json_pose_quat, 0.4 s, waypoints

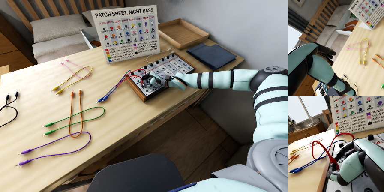R 531 -116 867, -11 91 -40, 99 12 0, 2, tips 15 28 90, 16 47 92, 5 38 52. L 423 343 1250, 0 0 -100, -100 0 0, 81, tips 13 10 103, 18 -89 104, 3 -90 105. Base. Head -14 46. Camera 161 -20 1309, 54 -17 -83, -24 -97 4
{"right": {"position": [0.531, -0.116, 0.867], "rotation": [0.408, -0.556, -0.627, -0.362], "gripper": 0.002, "thumb": [0.015, 0.028, 0.090], "index": [0.016, 0.047, 0.092], "middle": [0.005, 0.038, 0.052]}, "left": {"position": [0.423, 0.343, 1.250], "rotation": [0.000, 0.707, -0.707, -0.001], "gripper": 0.081, "thumb": [0.013, 0.010, 0.103], "index": [0.018, -0.089, 0.104], "middle": [0.003, -0.090, 0.105]}, "base": [0.000, 0.000, 0.000], "head": [-0.248, 0.799]}

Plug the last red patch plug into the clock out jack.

{"right": {"position": [0.529, -0.117, 0.865], "gripper": 0.000, "thumb": [0.016, 0.041, 0.084], "index": [0.018, 0.035, 0.083], "middle": [0.005, 0.037, 0.053]}, "left": {"rotation": [0.002, 0.708, -0.707, 0.000]}}
